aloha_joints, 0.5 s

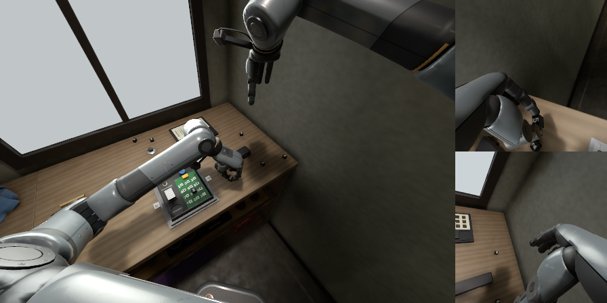R joints 98 41 -67 81 -110 84 -120, 605 36 380, 0 0 -100, 100 0 0, 96, tips 17 -13 122, 29 106 123, 6 107 125, -18 107 121. L joints 22 39 -32 115 66 -76 -33, 490 76 91, 1 1 -100, -15 99 0, 5, tips 16 -31 124, 25 -60 126, 6 -44 68, -13 -41 60. Torso joints 688. Base. Head 11 48. Camera 127 16 641, 65 13 -75, 20 -98 0
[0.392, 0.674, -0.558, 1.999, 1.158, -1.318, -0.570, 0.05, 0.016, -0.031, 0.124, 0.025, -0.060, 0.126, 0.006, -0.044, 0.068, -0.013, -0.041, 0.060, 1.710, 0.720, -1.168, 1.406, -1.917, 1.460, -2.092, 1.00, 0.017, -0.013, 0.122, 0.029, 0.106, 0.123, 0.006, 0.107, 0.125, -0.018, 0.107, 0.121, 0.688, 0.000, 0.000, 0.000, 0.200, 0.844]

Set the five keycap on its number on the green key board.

[0.572, 0.726, -0.581, 1.778, 1.576, -1.667, -1.326, 0.00, 0.017, -0.037, 0.122, 0.025, -0.053, 0.124, 0.006, -0.044, 0.069, -0.013, -0.041, 0.061, 1.710, 0.721, -1.168, 1.407, -1.917, 1.461, -2.092, 1.00, 0.017, -0.013, 0.122, 0.029, 0.106, 0.124, 0.006, 0.107, 0.125, -0.018, 0.107, 0.121, 0.689, 0.000, 0.000, 0.000, 0.200, 0.843]
